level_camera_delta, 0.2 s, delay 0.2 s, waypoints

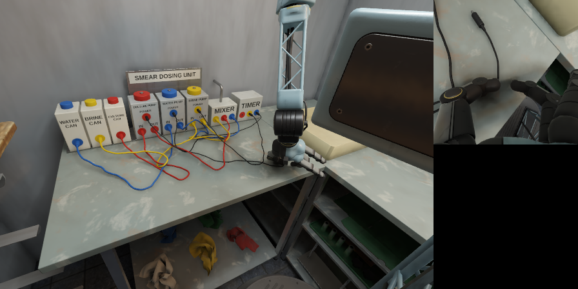R 332 518 644, 34 87 36, 90 -18 -40, 18, tips 0 -22 158, 30 125 156, 0 19 160, -30 125 157. Camera 1332, 4 56 83, 100 -7 0

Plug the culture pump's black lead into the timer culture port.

R500478506500499500501t500499500i500499500m500500500r500500500
